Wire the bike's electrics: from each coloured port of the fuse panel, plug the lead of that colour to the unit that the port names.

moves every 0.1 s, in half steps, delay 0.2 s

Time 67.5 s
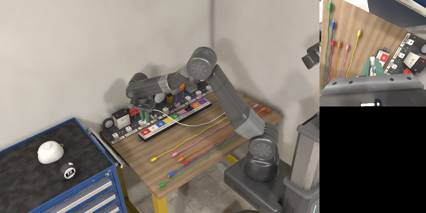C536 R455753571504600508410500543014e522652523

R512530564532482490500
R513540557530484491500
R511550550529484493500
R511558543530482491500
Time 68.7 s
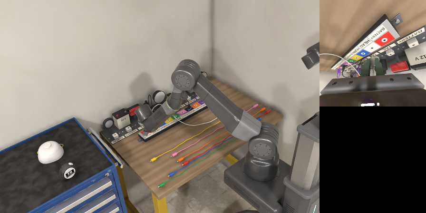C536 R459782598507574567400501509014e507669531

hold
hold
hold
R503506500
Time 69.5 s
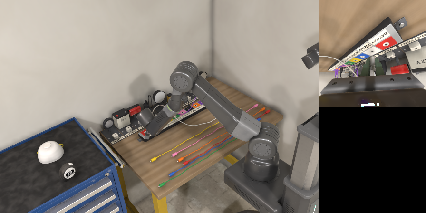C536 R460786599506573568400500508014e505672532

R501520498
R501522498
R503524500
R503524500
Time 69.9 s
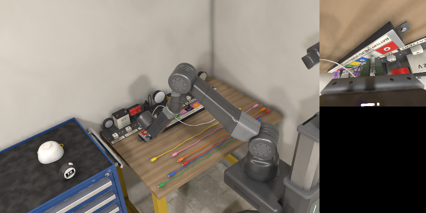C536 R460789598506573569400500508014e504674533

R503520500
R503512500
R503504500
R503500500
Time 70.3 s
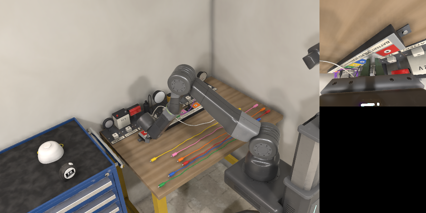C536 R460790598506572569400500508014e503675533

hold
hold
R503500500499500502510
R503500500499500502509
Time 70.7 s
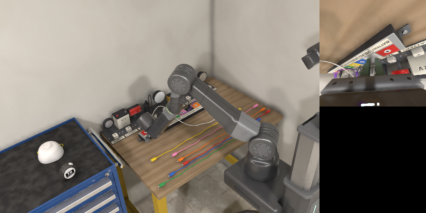C536 R460790598505573568400500508014e504674533

hold
hold
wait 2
R503492497500500500510
R502482491
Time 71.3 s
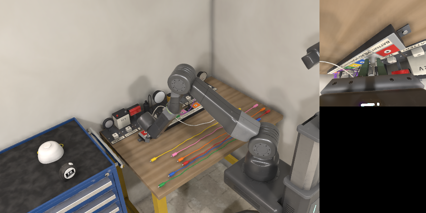C536 R460790598505573568400500508023e504674533

R500466484498498499500
R499452479496494499500
R500442474492488501500
R501436470486482501500
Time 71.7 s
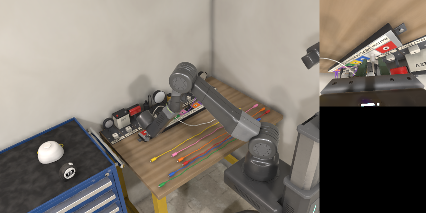C536 R459784595504574567400501506033e507669530

R504432470483476499500
R506430471480470499500
R514430473478470498500
R523430478480470496500
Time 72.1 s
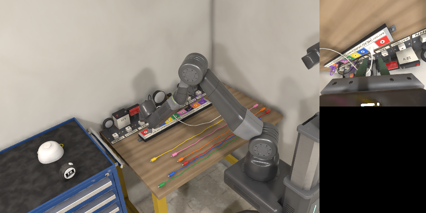C536 R459769589493582557401500487033e519656524

R537438486481470495500
R552446496481470492500
R563458505479468491500
R567472513479468491500
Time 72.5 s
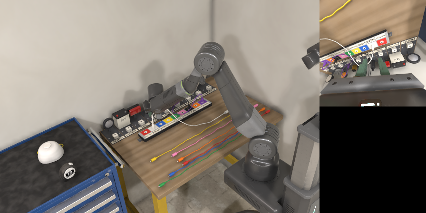C536 R467755586485590541406500465033e534645521

R570484519480470489500
R572492523482468488500
R572498525485468487500
R571500527485468487500
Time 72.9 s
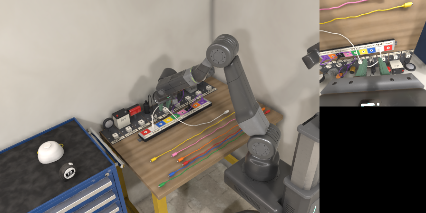C536 R482751590484596523418500443033e545640524

R570500529484470485500
R571502530485470483500
R571502527485468483500
R572502525485468483500
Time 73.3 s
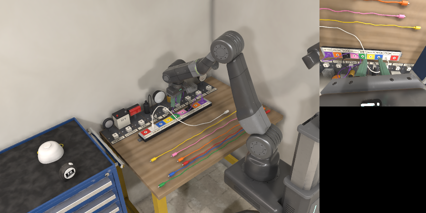C536 R498752596491599508433500426033e549641530

R571502527488470483500
R571502527490470481500
R571500527492468481500
R571502527494468479500
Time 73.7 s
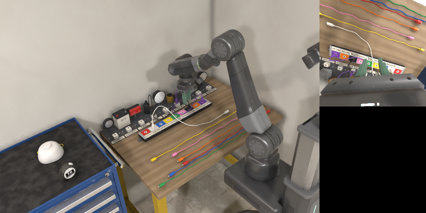C536 R513752603503600497453499412033e550642537

R571502527494470479500
R568500527494470479500
R569502526496470479500
R571504527498470477500
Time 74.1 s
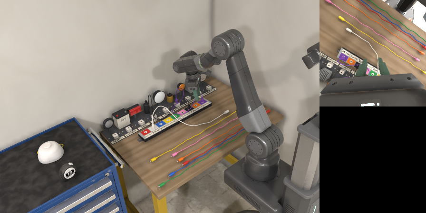C536 R529753609519598495476499403033e551644543

R570506529498470477500
R568510527499470479500
R567518526501468480500
R564524526502468478500
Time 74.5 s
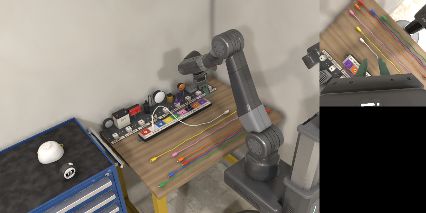C536 R544755615536593499499500400033e552646547

R559534525505470478500
R553542523505470478500
R550550521505470478500
R543556520508470481500
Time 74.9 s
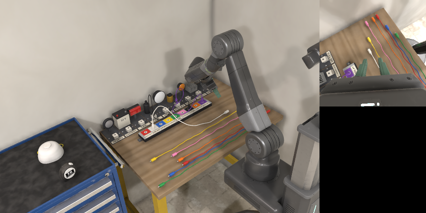C536 R558762621550586511523500403033e552649552

R534560518508468481500
R529564516510468482500
R523562513511470483500
R518554510510474485500
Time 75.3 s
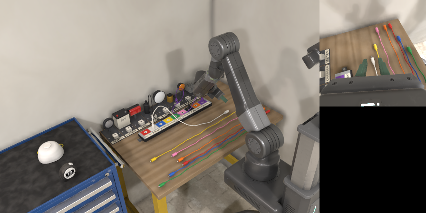C536 R566776626557577529545500411033e549656561

R511544506509478486500
R507532504506484492500
R504520501505492497500
R503510500503496500500
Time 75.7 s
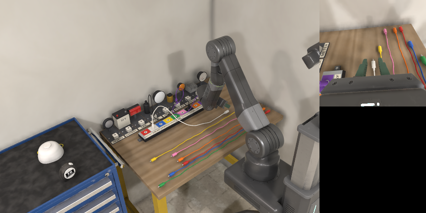C536 R568786628559569543559499420033e548663569

R502504501500498500500
hold
R501498498
hold
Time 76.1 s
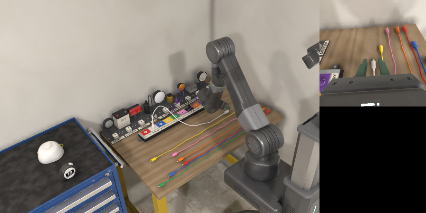C536 R569788628558568544561500421033e548664570

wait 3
R500498497
hold
R498500499
hold
hold
R503516497500504500493
R503534497500506500500
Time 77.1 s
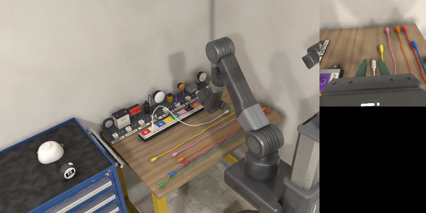C536 R569788628558568544561500421033e548665570

R500536497
R500528497
R501520498
R501510498
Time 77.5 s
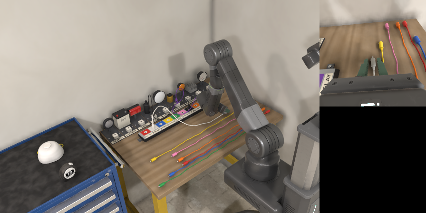C536 R569795628559568543559500419026e546670574

hold
R500500497
R501500498500500500475
hold
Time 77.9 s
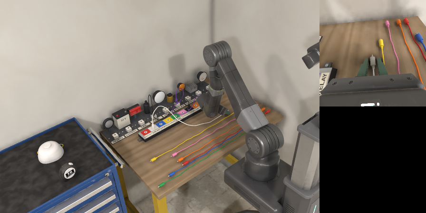C536 R569797628559568543559500419026e546671575

hold
hold
hold
hold
hold
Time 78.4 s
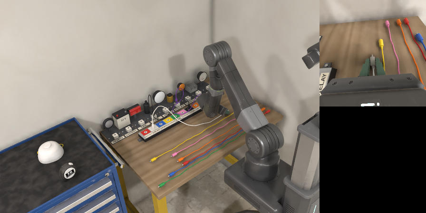C536 R569797628559568543559500419013e546672575

hold
R495480496499502502500
R491460492498504506500
R489438488493510512500
R486422486488516518500
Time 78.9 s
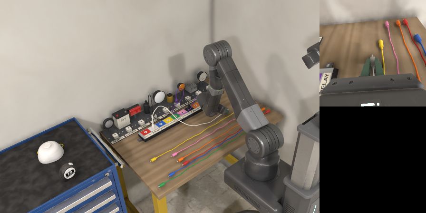C536 R568793627558570541558500418013e546668572

R480408484487518523500
R474402478485520524500
R463404470486522527500
R452412461487522528500
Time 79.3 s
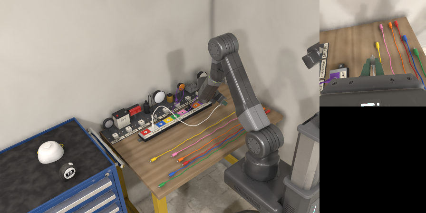C536 R564774624550582526546500411013e551652557

R443424453487520528500
R433438446487520528500
R427456441489522530500
R421470438490522531500
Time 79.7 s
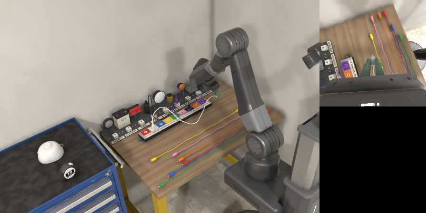C536 R551757614534593512532500405013e556642542

R412480446493522531500
R405486464493522531500
R401490491493522531500
R401492520495522532500
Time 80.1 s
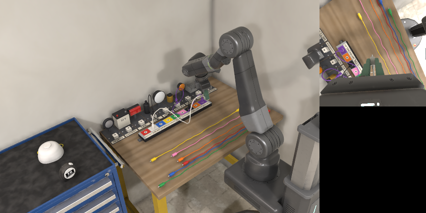C536 R531752603512599503516501401013e557639534

R406496545497522532500
R415498563500522531500
R423502572500522531500
R428506575502522533500
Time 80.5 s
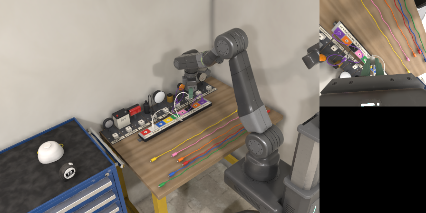C536 R510750612488599500500500400013e552643540

R431514578503522531500
R432526574503522531500
R434546568506522531500
R441562560509522530500
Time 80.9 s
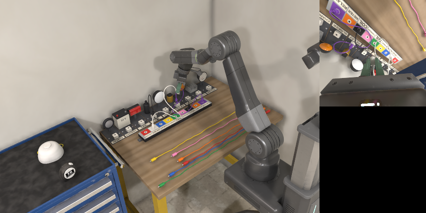C536 R494753628466594505484499401013e547651552

R450578549509524530500
R460588537509522530500
R471586523510520529500
R481578513509518523500
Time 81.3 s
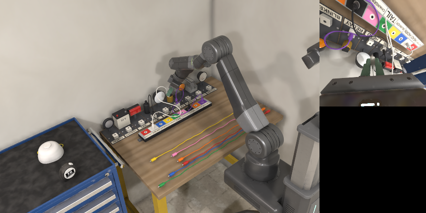C536 R481768639447583517469500405013e542661562

R491560508507514516500
R496542502504510511500
R498524499
R500512500
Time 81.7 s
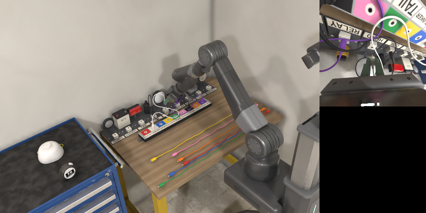C536 R478782641438573528459500409013e540667568

R500506500
hold
hold
hold
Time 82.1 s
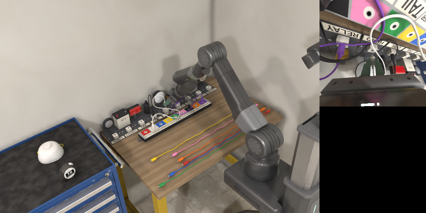C536 R478784642438573528458500409013e539669569

hold
hold
R500506497
R498512499
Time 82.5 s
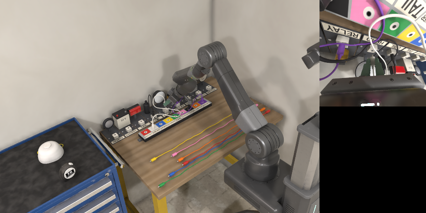C536 R478784642438573528458500409013e539669569

R500514500
R501514498
R503516497
R501520498
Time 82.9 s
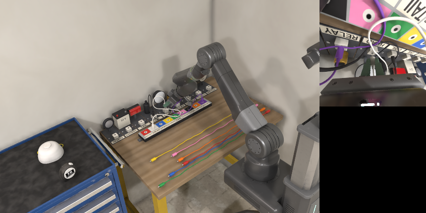C536 R478787642438573528458500409013e538671570

R501522498
R501526498
R501530498
hold
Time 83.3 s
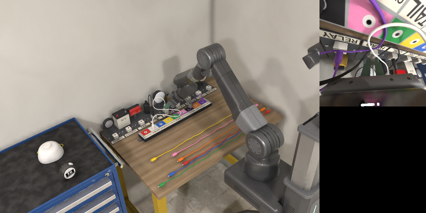C536 R478790642437572529458500409013e538673572

R501514498
R501504498
R501502498
hold
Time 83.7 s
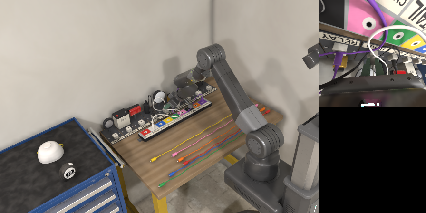C536 R478790642437572529458500409013e538673572

hold
R501498498500500500500
hold
hold
hold
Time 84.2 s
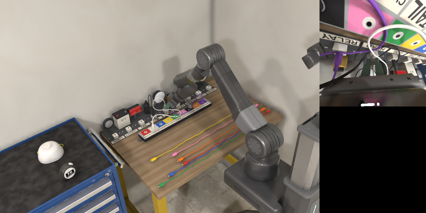C536 R478790642438573528458500409013e538672572

R501498498500500500510
hold
hold
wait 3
R503494497500500500509
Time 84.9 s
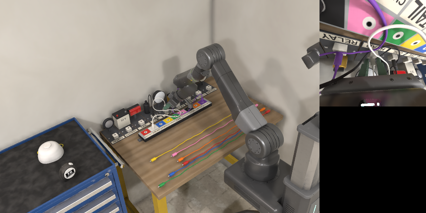C536 R478790642438573528458500409023e538672572

R507486495
R512476495500502497500
R518460491498506496500
R521448486498510493500
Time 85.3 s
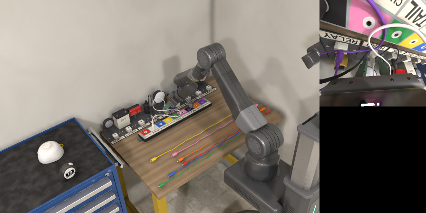C536 R479787641438573528458500409032e539670570

R527440486495516488500
R527436486491522485500
R525436482488528483500
R523436478487530481500
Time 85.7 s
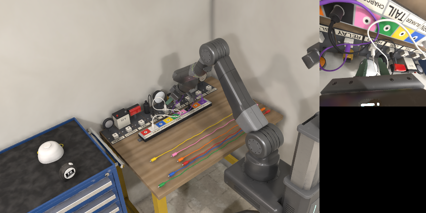C536 R485774638448579532447500415032e541660560

R521438471487530481500
R519442464485530483500
R514448455484530485500
R507454447484530485500
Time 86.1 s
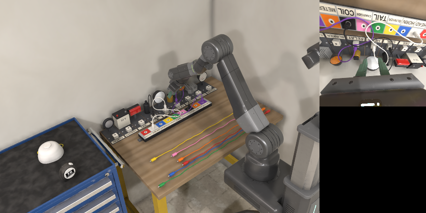C536 R489761632467589532430500429032e543651549

R501464439483530486500
R495472434482530488500
R489482431480530489500
R486490432480530489500
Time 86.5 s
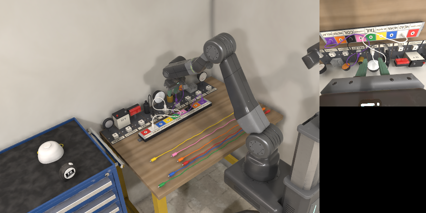C536 R489753619484595526415500447032e543646539

R484496430479530491500
R482500431478530492500
R482502431478530492500
R479502431477530494500
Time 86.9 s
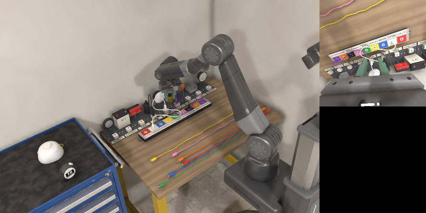C536 R486751604495599513405500468032e539646535

R479502431477528497500
R482502431478528498500
R483500432478530498500
R482500431477530499500
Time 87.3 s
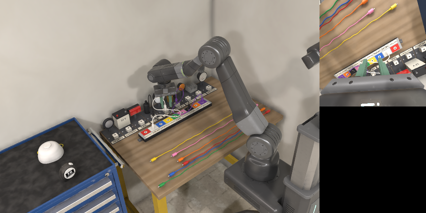C536 R481752589500600497400500491032e536647532

R480502432476528501500
R480502432476528504500
R480504432478530505500
R482506431478530505500
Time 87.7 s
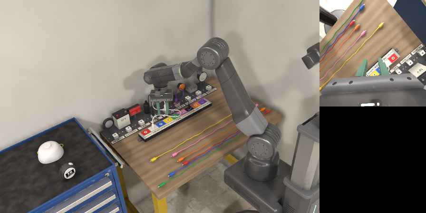C536 R476753573497598480401500513032e535647530

R482512434478528505500
R479518437478528508500
R478526441480530509500
R479534444480530509500
